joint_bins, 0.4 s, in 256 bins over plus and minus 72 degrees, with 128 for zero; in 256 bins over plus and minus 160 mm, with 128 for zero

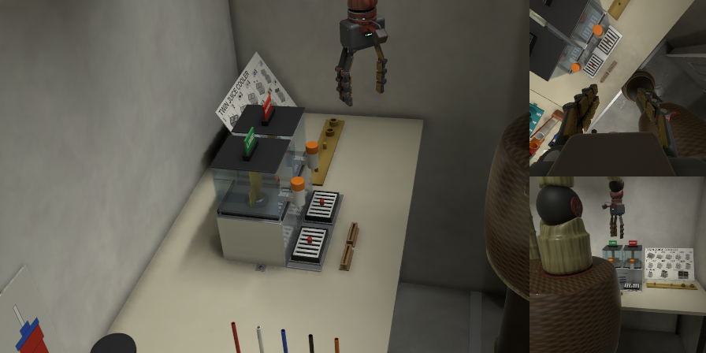R joints -28 1 32 102 0 45 38, 461 228 452, -1 0 -100, -18 -98 0, 80. Torso joints 504. Base. Camera -530 1111 1164, 70 -41 -58, -57 -82 -10

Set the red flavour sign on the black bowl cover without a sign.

done
